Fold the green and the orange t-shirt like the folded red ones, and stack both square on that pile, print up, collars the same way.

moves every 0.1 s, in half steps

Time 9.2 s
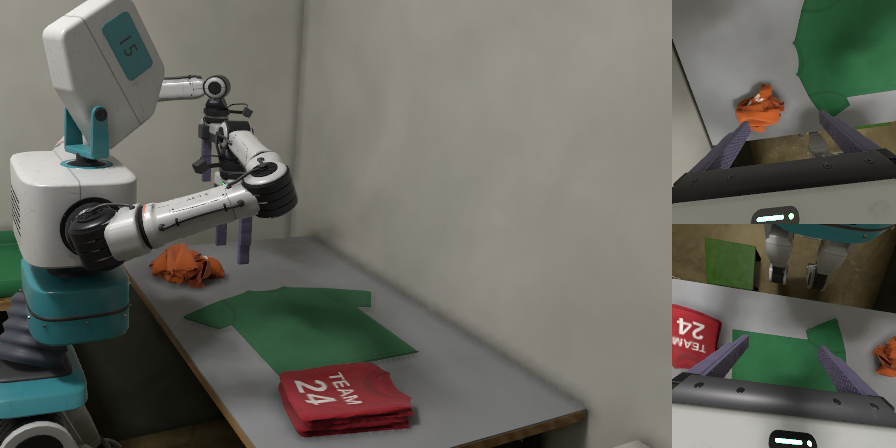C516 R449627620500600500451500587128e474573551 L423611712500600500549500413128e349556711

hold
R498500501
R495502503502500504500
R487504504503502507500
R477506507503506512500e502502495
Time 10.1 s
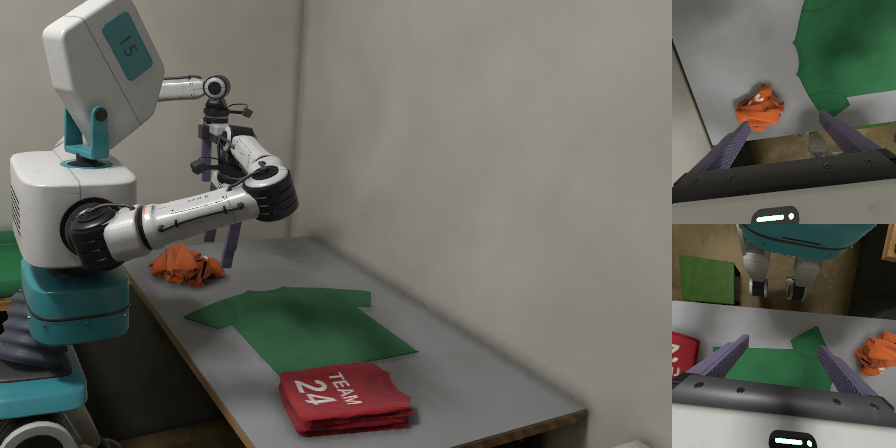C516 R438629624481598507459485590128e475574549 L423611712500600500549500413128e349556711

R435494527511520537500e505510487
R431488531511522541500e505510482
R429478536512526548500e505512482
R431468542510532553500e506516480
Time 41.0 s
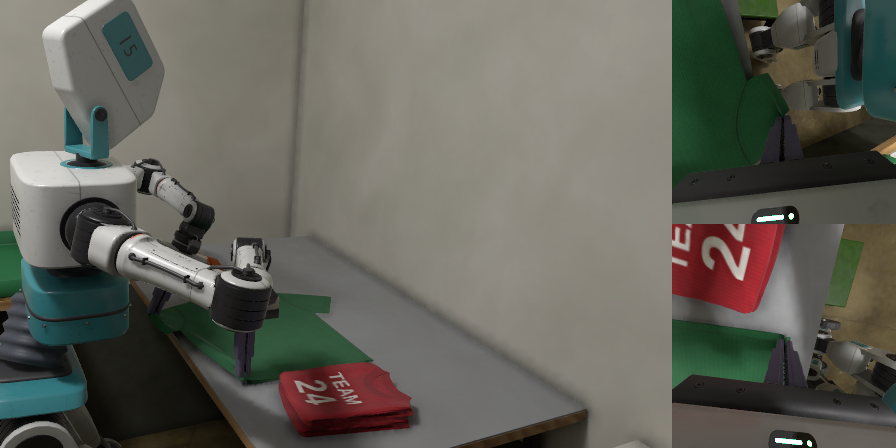C516 R463679578500600500413500451003e469607503 L398678644464591479421458455004e376608716

hold
L500500500
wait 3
L501498502
R503498501499500503500 L506486504
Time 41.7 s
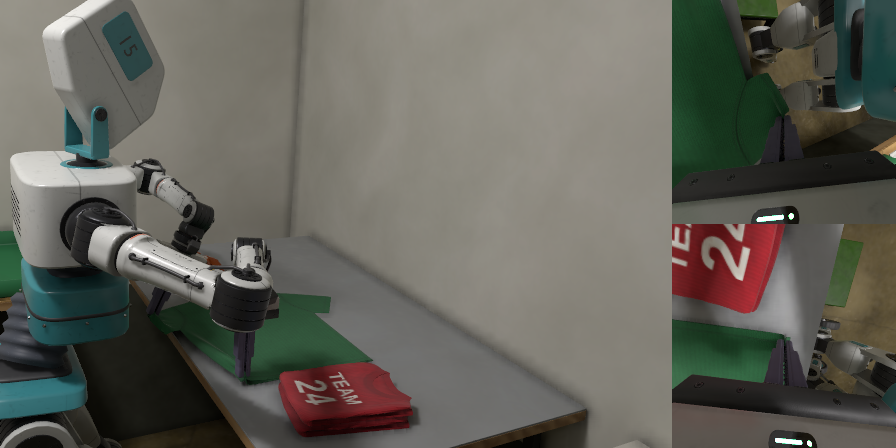C516 R463679578499600500413499451003e469607503 L398678644463591479421458455004e376608716

R504494503496500506500 L512474507
R504492503495500509500 L518466509
R505492502494500510500 L520464510
R506492504494500512500 L521464512
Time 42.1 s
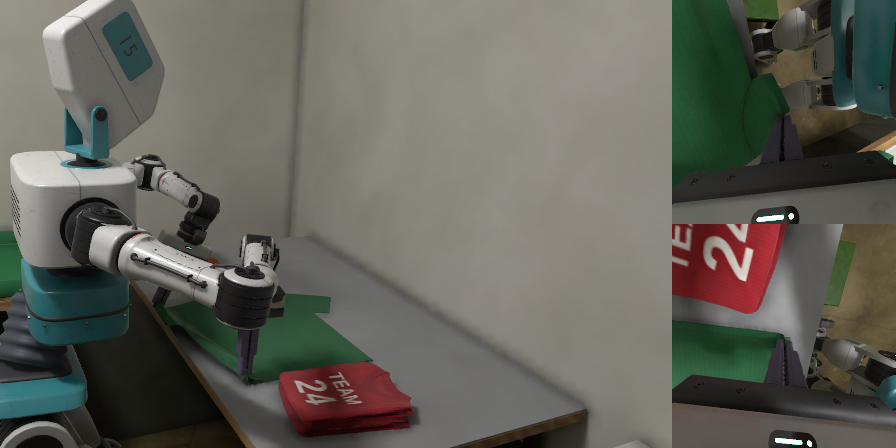C516 R464678578493600496413493451003e470607506 L401671646463591479421458455004e376605716

R507494505494500512500 L527464514
R507494505494500512500 L527468516
R509494505493500512500e511494523 L530470517
R509494505493500512500e511494523 L531474518501500502500
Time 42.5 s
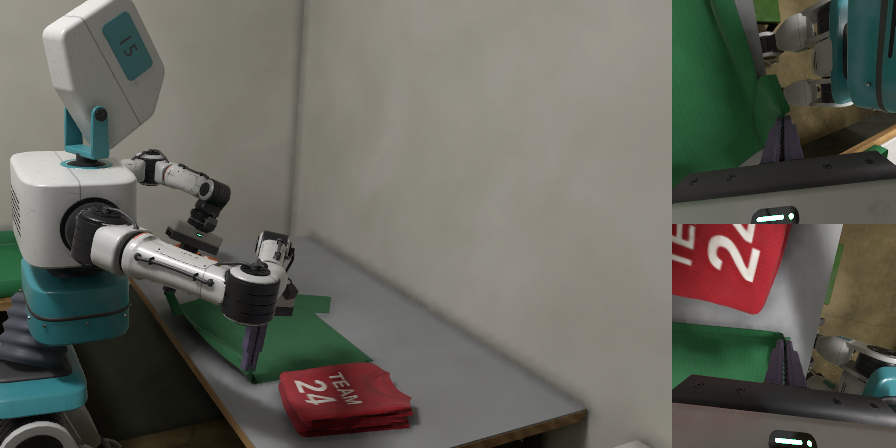C516 R465676579484598492414482452003e472606510 L407663649463591479421458455004e378601715

R509496505493500512500e510496522 L533480518
R509496505493500512500e510502526 L535482519499500503500
R512496506491500513500 L536482520
R512498506491500513500 L536484520499500503500
